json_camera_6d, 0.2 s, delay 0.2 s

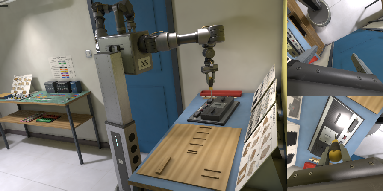R 488 -102 1710, 15 94 30, -98 19 -10, 31. L -98 -527 2104, 14 94 30, -36 -23 90, 110. Base. Camera 738, -15 -94 -30
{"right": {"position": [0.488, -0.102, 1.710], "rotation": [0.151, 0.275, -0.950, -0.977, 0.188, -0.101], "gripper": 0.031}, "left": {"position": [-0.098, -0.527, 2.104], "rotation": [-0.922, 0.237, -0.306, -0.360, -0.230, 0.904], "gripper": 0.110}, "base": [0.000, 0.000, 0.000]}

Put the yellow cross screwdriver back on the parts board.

{"right": {"position": [0.488, -0.102, 1.710], "rotation": [0.151, 0.275, -0.949, -0.977, 0.188, -0.101], "gripper": 0.018}, "left": {"position": [-0.098, -0.527, 2.104], "rotation": [-0.922, 0.238, -0.307, -0.360, -0.230, 0.904], "gripper": 0.110}, "base": [0.000, 0.000, -0.012]}
